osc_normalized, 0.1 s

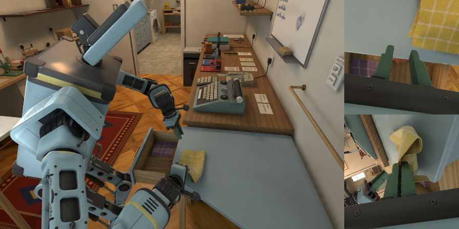R 421 -196 825, 47 75 -47, -25 -40 -88, 2. L 440 46 821, 34 -15 -93, -40 -92 1, 27. Base. Camera 312 -733 1459, 10 83 -55, 99 -14 -4

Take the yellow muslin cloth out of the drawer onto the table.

[0.017, 0.022, 0.084, -0.007, 0.007, -0.020, 0.95, 0.015, 0.049, 0.018, -0.034, -0.064, -0.014, 0.40, 0.000, 0.000, 0.000]
